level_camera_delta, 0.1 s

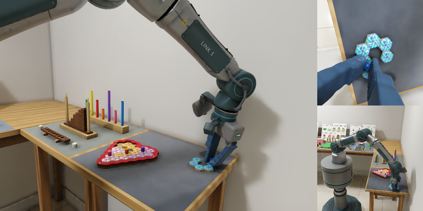R 173 285 571, -11 97 20, -48 -23 85, 11. Camera 307, 1 21 98, 100 -5 0

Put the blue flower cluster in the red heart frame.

R500494500500500500490
